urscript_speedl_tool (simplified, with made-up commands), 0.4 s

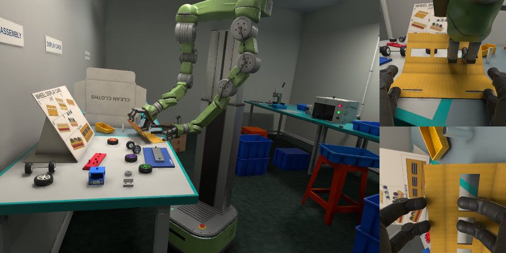R -277 291 1210, -71 54 -46, 46 84 30, 39, tips 18 -28 131, 18 27 130, -18 27 130, -18 -26 131. L -142 333 1253, -84 8 -54, -54 0 84, 126, tips 18 74 147, 18 -74 147, -18 -74 146, -18 74 147. Base. Camera 1159, 2 22 98, 100 -9 0

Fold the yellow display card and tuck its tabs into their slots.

right: speedl(in_tool([-0.005, -0.014, 0.052, -1.04, 0.02, 0.00]), a=5)
right: rq_move(174)
right: set_thumb([0.000, -0.028, 0.010])
right: set_index([0.000, 0.037, 0.015])
right: set_middle([0.000, 0.037, 0.015])
right: set_ring([0.000, -0.040, 0.018])
left: speedl(in_tool([0.000, -0.001, -0.001, 0.00, 0.00, 0.00]), a=5)
left: rq_move(0)
left: set_thumb([0.000, 0.000, 0.000])
left: set_index([0.000, 0.000, 0.000])
left: set_middle([0.000, 0.000, 0.000])
left: set_ring([0.000, 0.000, 0.000])
set_base([0.000, 0.000, 0.000])
